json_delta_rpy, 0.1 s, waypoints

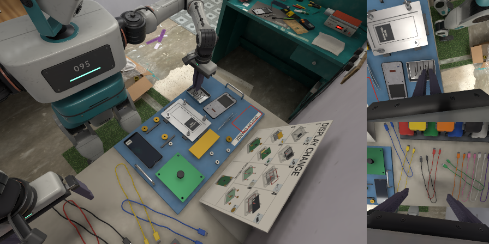R 460 -241 1059, 0 0 -100, 0 -100 0, 128. L 272 407 911, 0 0 -100, -100 -6 0, 10. Base. Camera 661 -81 1598, -35 39 -85, 65 76 8

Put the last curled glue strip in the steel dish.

{"right": {"position": {"x": -0.4, "y": 1.1, "z": -0.1}}, "left": {"position": {"x": 27.1, "y": 16.4, "z": 10.0}, "rotation": {"roll": 0.0, "pitch": 0.0, "yaw": 12.0}}, "base": {"forward": 0.2, "left": 0.0, "turn_left": 0.0}}
